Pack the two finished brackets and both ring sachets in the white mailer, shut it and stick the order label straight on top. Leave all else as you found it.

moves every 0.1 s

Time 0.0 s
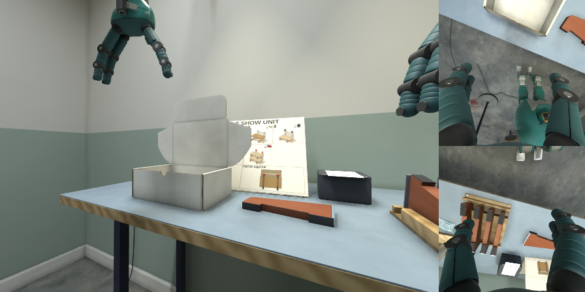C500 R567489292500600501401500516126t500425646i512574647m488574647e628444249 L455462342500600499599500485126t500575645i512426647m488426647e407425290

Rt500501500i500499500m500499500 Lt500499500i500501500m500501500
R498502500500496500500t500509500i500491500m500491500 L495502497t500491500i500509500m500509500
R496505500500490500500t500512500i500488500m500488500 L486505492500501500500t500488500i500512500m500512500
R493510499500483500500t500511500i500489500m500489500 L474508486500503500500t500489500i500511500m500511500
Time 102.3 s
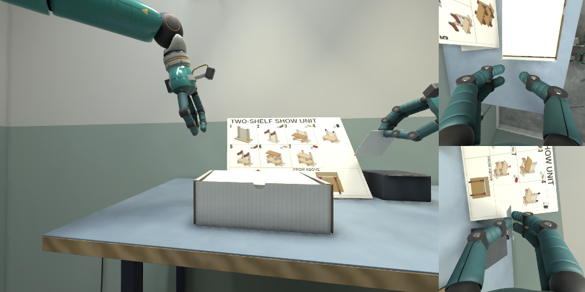C500 R611491369462543582508413549000t500494645i512507646m488507647e635468247 L485488363527595516486520403024t500521645i512480646m488480646e415439304

R444502488
R444502487499500500500
R445502487
R446501488
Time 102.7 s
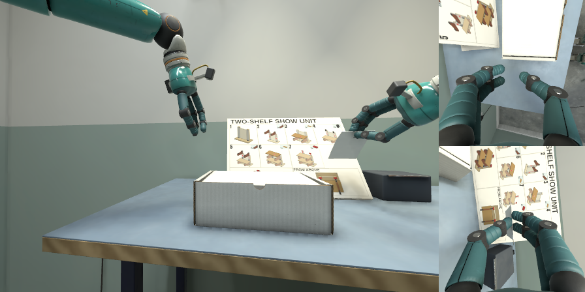C500 R587492363462543582508413549000t500494645i512507646m488507647e635461244 L485489363527595516486520403024t500521645i512480646m488480646e415439303

R446502488
R446502488
R446502488
R446502488
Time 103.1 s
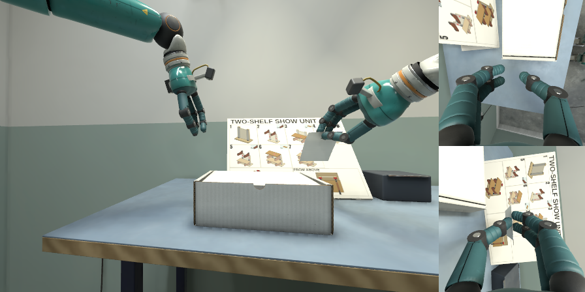C500 R566492358461543582508413549000t500494645i512507646m488507647e632461250 L485489363527595516486520403024t500521645i512480646m488480646e415439303

R446501488500500499500
R445501488
R445501488
R447501488e478507534
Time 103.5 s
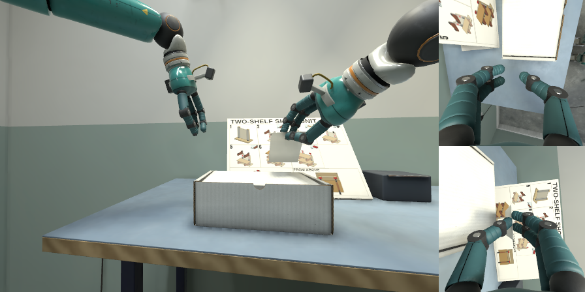C500 R538493352462543582507413549000t500494645i512507646m488507647e626467263 L485489363527595516486521403024t500521645i512480646m488480646e415439303

R451501489
R461501491
R473500494
R486500496
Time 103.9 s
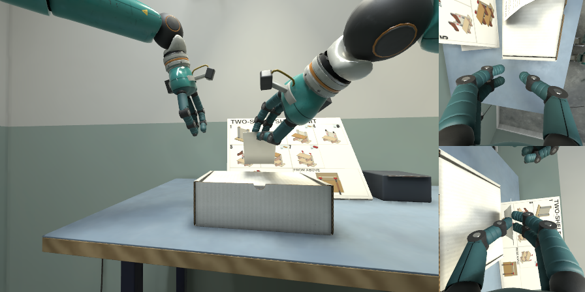C500 R523493348462543582507413549000t500494645i512507646m488507647e617469275 L485489363527595516486520403024t500521645i512480646m488480646e415439303

hold
hold
R500501500
R500502500 L501500500
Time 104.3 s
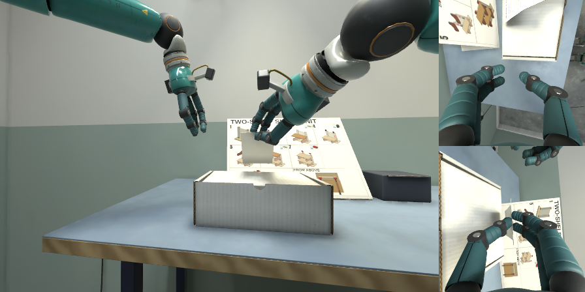C500 R523493348461543582507413549000t500494645i512507646m488507647e616470276 L485489363527595516486521403024t500521645i512480646m488480646e415439303

R499510498501499501500 L509504501
R498519494502497501500 L518509503
R498523492502497501500 L529515505500500501500
R499523491501498500500e503513497 L537518507501500501500
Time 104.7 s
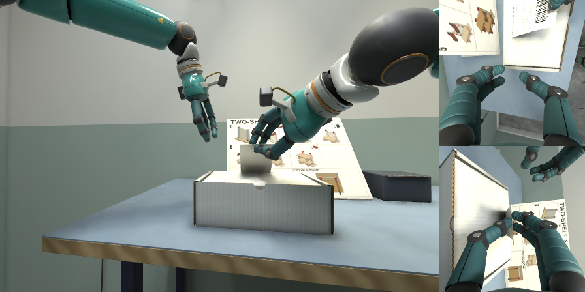C500 R522500346459541581507412548000t500494645i512507646m488507647e617475275 L492492364526595516485520403024t500521645i512480646m488480646e421440306

R499521490 L541521507501499502500
R499518491 L542521506
R499517493 L539519504e537507508
R499516496 L534518502
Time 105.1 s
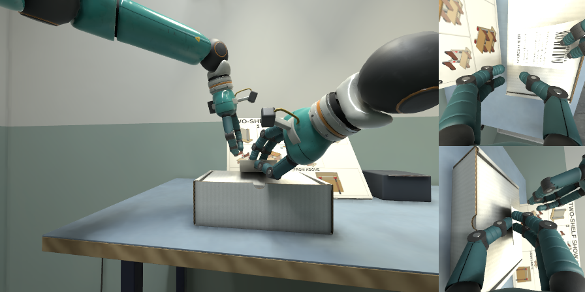C500 R521509341458541581506412548000t500494645i512507646m488507647e618480274 L512502367524596517486520403024t500521645i512480646m488480646e437444311

R499510498 L528516500
R500503499 L523515498500500501500
L519512497
L516510497
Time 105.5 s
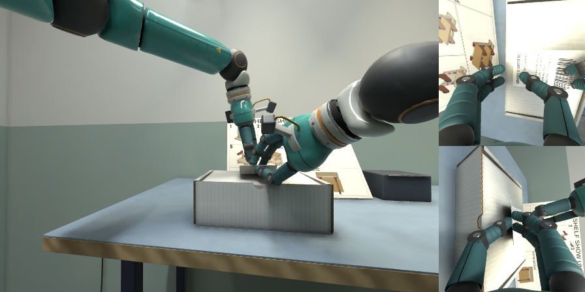C500 R521510341458541581506412547000t500494645i512507646m488507647e618482274 L521508367523596517486520403024t500521645i512480646m488480646e448447313

L509510499
L503510499
L500509500
L500507500
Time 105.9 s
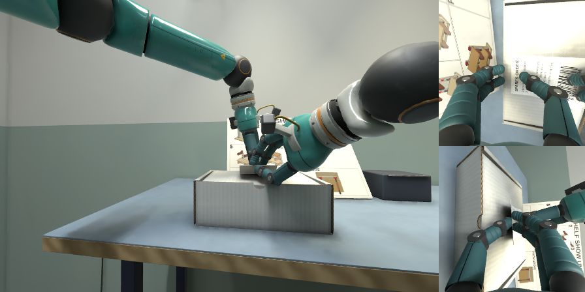C500 R521510341458541581506412547000t500494645i512507646m488507647e618482274 L524512366523596517486520403023t500521645i512480646m488480646e450449313

hold
L500505501
Lt500501501
hold
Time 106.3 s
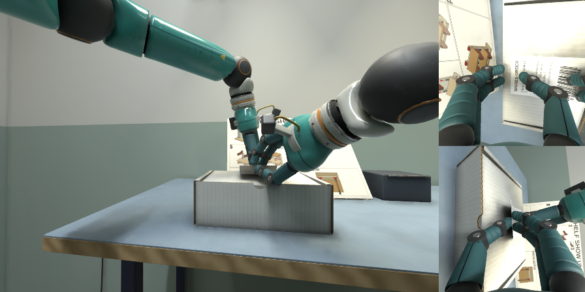C500 R521510341458541581506412547000t500494645i512507646m488507647e618482274 L524512366523596517486520403023t500520644i512480646m488480646e450449314

Rt500506497i500496498 Lt500501502
R500499501t500502499i500498499m500498499 L500507501
R500497501t500499500i500501500m500501500 L500509501
R500497501t500498500i500502500m500502500
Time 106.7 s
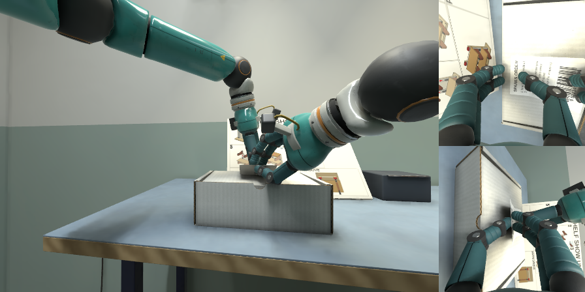C500 R521510341458541581506412548000t500492646i512507646m488508647e618482274 L524512366523596516486520403021t500519645i512480646m488480646e450450314

R500497501t500497500i500504500m500503500 L500509502t500503502
R500498500t500496500i500505500m500504500 L500509502501500500500t500504502
R500499498t500491500i500507501m500508500
R499500496t500491499m500506500 Lt500505502
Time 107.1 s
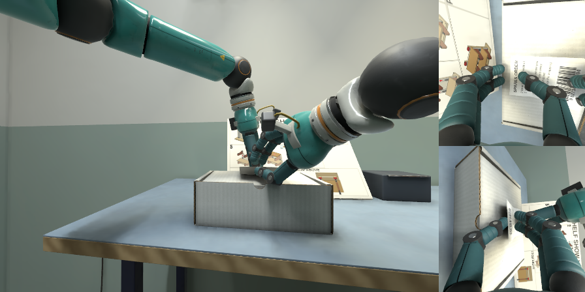C500 R522509341458541581506412547012t500484647i512513646m488513647e618482274 L524512366524596517486520403022t500519645i512480646m488480646e449449314

R499500496
R499499495t500497498i500502500
R499499495 Lt500505502
R498500494t500501499
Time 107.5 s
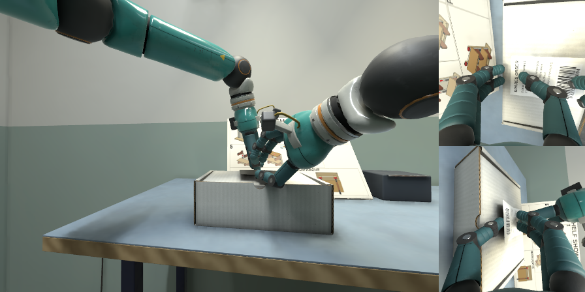C500 R522509341459541581506412547020t500479646i512516647m488516647e618482274 L524512366524596517486520403022t500520645i512480646m488480646e449449314

R498500494t500502499
R498500494t500503499
Lt500505502
R499499494t500503499 Lt500505503
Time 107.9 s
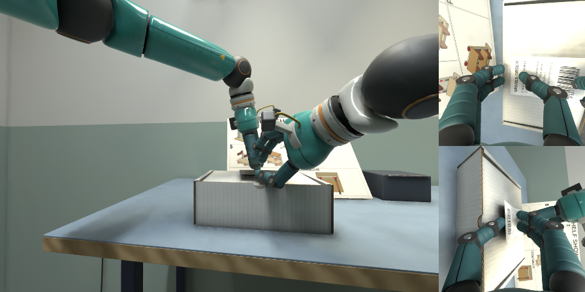C500 R521509340459541581506412547018t500481646i512516647m488516647e618482274 L524512366524596517486520403023t500520645i512480646m488480646e449449314

R499499494t500503499
Rt500504498 Lt500506503
R501500498t500501500
R500501500
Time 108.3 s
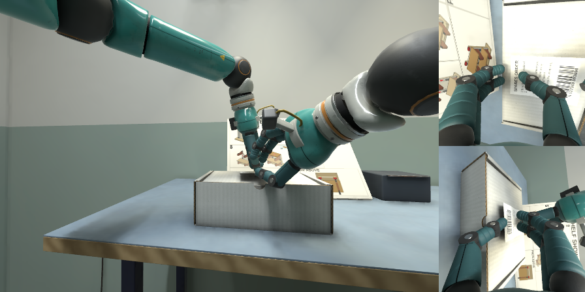C499 R521509338458541581506412547015t500484644i512516647m488516647e618482274 L524512366524596517486521403022t500520645i512480646m488480646e449449314

R500501500
R500501500 Lt500507502
R500501500
R500501500 Lt500508502
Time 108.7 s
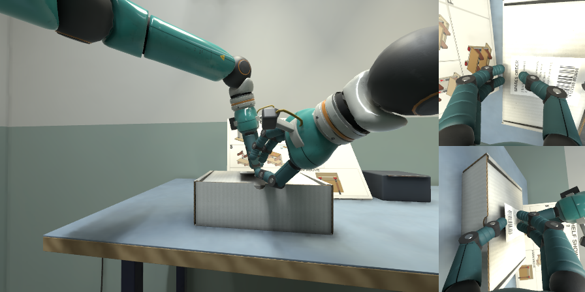C500 R521509337458541581506412547016t500483645i512516647m488516647e618482274 L524512366524596517486521403023t500520645i512480646m488480646e449449314

R500501499
hold
R501501500
R501501500
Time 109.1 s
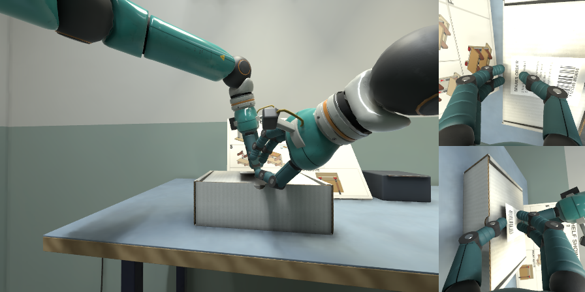C500 R521509337458541581506412547016t500483645i512516647m488516647e618482274 L524512366524596517486521403023t500521645i512480646m488480646e449449314

R500500499
Lt500508503
R500501500
R500501500
